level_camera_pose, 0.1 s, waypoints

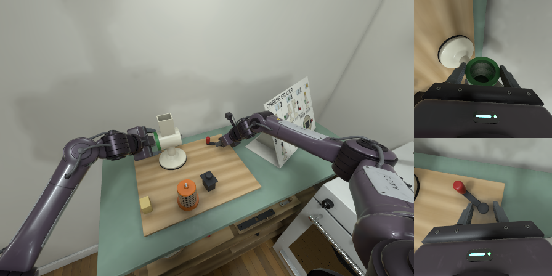R 73 566 609, -41 78 48, 77 1 64, 46. L -209 455 490, 23 62 75, -27 -70 66, 78. Base. Camera 597, 0 66 75, 100 0 0
R518641402459578548577501564046 L448614372523562575473430566078 B500500500

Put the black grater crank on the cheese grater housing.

R518641402459578548577501564000 L448614372524562575473430566068
